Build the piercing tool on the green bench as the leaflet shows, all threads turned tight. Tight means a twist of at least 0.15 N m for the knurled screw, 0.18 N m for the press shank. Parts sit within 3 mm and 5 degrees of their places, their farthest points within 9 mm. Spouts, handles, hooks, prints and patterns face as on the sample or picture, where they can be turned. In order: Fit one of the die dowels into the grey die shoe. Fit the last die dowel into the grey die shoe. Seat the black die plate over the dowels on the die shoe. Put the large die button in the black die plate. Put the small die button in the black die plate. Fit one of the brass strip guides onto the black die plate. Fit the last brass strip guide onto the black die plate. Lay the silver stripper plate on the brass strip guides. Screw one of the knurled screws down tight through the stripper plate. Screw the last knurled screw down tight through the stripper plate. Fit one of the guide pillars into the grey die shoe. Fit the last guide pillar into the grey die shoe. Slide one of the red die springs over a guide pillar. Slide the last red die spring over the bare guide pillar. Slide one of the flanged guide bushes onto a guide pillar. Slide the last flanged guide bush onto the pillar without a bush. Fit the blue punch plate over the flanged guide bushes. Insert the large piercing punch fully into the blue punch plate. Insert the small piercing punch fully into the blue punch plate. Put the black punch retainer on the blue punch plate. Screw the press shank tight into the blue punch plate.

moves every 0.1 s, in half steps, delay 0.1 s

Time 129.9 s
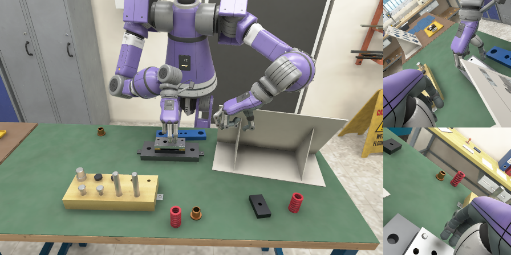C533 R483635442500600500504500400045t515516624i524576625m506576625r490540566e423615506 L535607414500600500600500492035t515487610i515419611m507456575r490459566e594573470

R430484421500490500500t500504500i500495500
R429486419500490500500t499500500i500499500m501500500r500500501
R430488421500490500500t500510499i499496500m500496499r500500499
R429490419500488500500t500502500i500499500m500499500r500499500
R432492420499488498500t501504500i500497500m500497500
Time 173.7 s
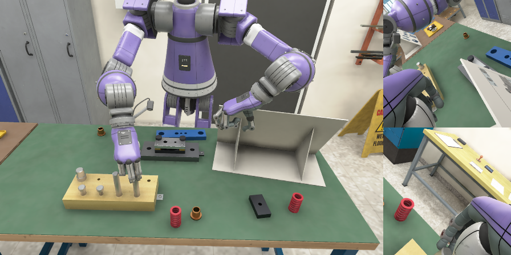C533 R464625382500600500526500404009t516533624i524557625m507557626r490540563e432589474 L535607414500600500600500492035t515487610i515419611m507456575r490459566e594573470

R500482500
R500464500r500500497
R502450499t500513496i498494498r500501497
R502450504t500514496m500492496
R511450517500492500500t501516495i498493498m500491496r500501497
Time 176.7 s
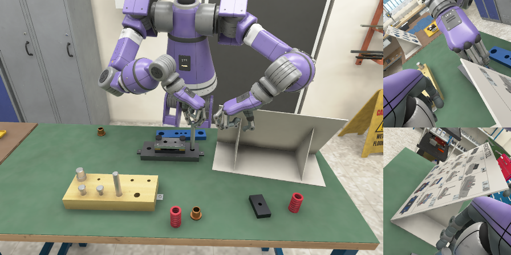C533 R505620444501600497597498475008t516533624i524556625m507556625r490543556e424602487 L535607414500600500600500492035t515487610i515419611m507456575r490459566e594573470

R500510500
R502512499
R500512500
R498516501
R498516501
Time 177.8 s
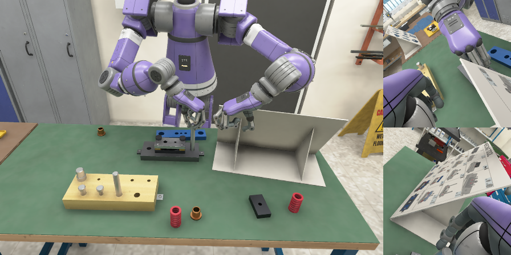C533 R505622444502600497597498475011t515531625i525557626m506557626r490543556e424603488 L535607414500600500600500491035t515487610i515419611m507456575r490459566e594573470

R500490500504500503500t500499499i500502499m500503499
R499480503505500502500t500498500i500503500m500503500
R500478513502500495500t500492500i500509500m500512500r500499504
R501488524497500486500t500493500i500509500m500510500r500499505
R499504530494500480500t500496500m500507500r500499506
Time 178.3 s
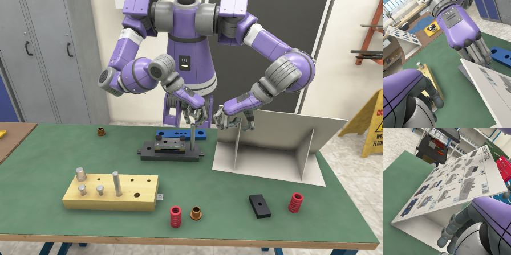C533 R505619447506600498597494475026t515525624i524565625m507567625r490542559e423603489 L535607414500600500600500492035t515487610i515419611m507456575r490459566e594573470

R501518529494500480500i499504500r500499505
R501530520496500479500r500499505
R500534509495500482500r500499504
R499524503496500488500
hold
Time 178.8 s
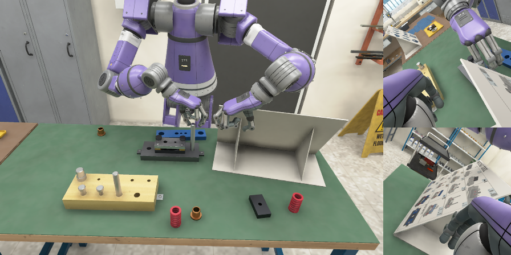C533 R506625451522597494594478475029t515524624i523569625m507569625r490541566e418610500 L535607414500600500600500492035t515487610i515419611m507456575r490459566e594573470

hold
hold
R500508500
R501516502
R501518502
R500514500
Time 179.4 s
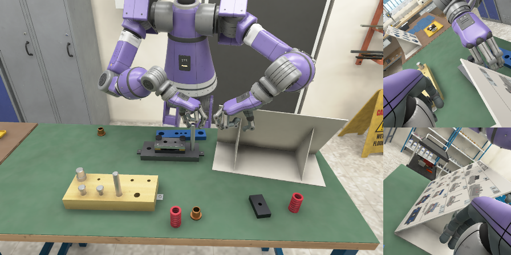C533 R506627451522597494594477475029t515524624i523569625m507569625r490541566e418611502 L535607414500600500600500492035t515487610i515419611m507456575r490459566e594573470

R500512500
R501512502
R499516503
R498524501
R498530501
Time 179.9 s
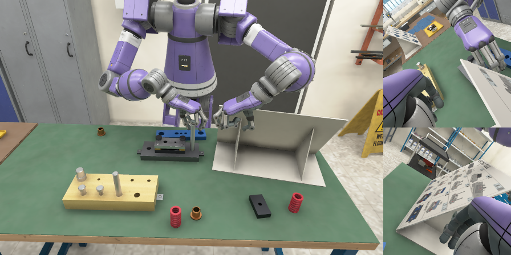C533 R506629451522597493594477476029t515524624i523569625m507569625r490541564e418611503 L535607414500600500600500492035t515487610i515419611m507456575r490459566e594573470

R498536501
R496540502
R496540502r500499504
R496534502
Rr500499505
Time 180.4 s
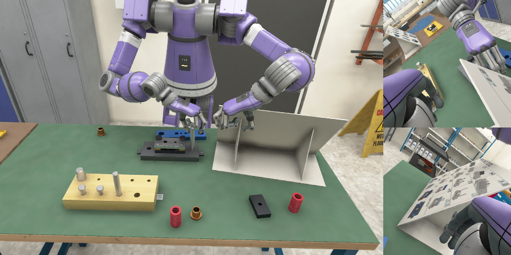C533 R506632451523597491594476476029t515524624i523569625m507569625r490541563e418612504 L535607414500600500600500492035t515487610i515419611m507456575r490459566e594573470

hold
Rr500499506
R497524504t500497500i500503500m500503500
R497512504t500496500i500505500m500505500r500499506
R496496502r500499507
R498478501r500499506
R500462500t500499500r500499504
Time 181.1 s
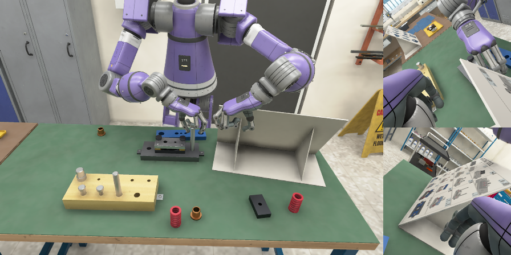C533 R505631451521597493594478476037t515521624i524573625m507573625r490540569e418612503 L535607414500600500600500491035t515487610i515419611m507456575r490459566e594573470

R499452498504504498500r500500498
R494452492504508500500r500501496
R478456471505514502500
R460460449506522504500
R447468431507530505500
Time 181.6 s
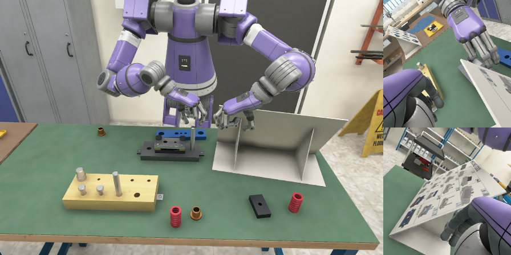C533 R501618446520598495591479465038t515520624i524574625m507574625r490540567e417607497 L535607414500600500600500492035t515487610i515419611m507456575r490459566e594573470

R439474421508534507500
R435482417508536507500
R433484413507536505500
R434488415507534505500
R434490415505534506500
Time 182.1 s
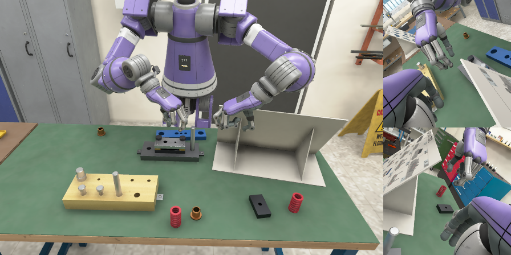C533 R485613426514599497578487439038t515520624i524574625m507574625r490540566e415600490 L535607414500600500600500492035t515487610i515419611m507456575r490459566e594573470

R435494417504536507500
R435496417504536507500
R434496415505536509500
R434500415505534509500
R435504417504534507500
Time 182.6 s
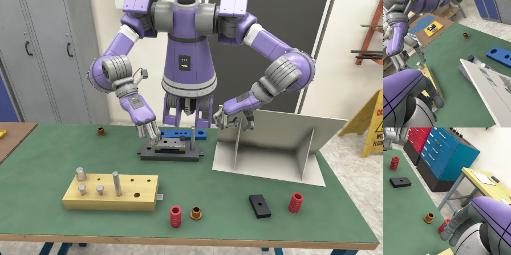C533 R467612403507600499555495417038t515520624i524574625m507574625r490540566e416591482 L535607414500600500600500492035t515487610i515419611m507456575r490459566e594573470

R436508418502534508500
R445512427501532506500
R453516439501528506500
R470524459498518505500
R483528475498512505500
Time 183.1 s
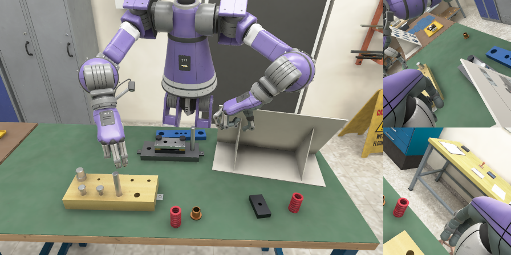C533 R452614384502600501530500405038t515520624i523574625m507574625r490540566e421584475 L535607414500600500600500492035t515487610i515419611m507456575r490459566e594573470

R493520490
R498506496
hold
hold
hold
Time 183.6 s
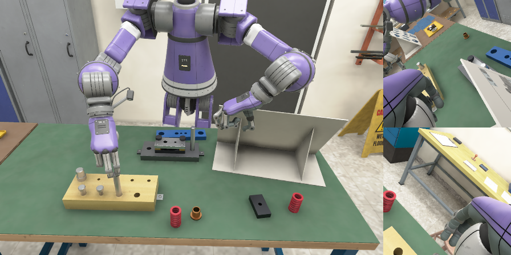C533 R450618382500600500526500404038t515520624i523574625m507574625r490540566e422584475 L535607414500600500600500492035t515487610i515419611m507456575r490459566e594573470

hold
R500512500t500505500i500496500m500495500
R502524499
R502532499t500505500m500495500
R500528500t500504500i500496500m500495500
R500522500t500504500m500495500
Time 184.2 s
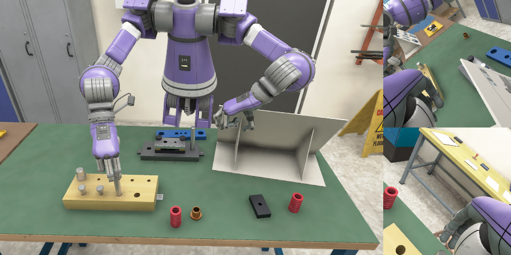C533 R451624382500600500526500404026t515526624i523569625m507567625r490540566e423586476 L535607414500600500600500492035t515487610i515419611m507456575r490459566e594573470

R502514499t500504500i500496500m500495500
Rt500504500i500496500m500495500
R500504500t500504500m500495500
Rt499504500i500496500m500495500
Rt499504500i500496500m500495500
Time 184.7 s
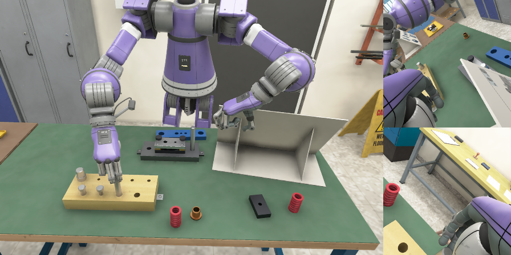C533 R451625382500600500526500404015t515532624i523564625m507560625r490540566e423587476 L535607414500600500600500492035t515487610i515419611m507456575r490459566e594573470

Rt500504500m500495500
Rt500499500i500496501m500500499
Ri500496500m500500499
Ri500495500
Ri500494500
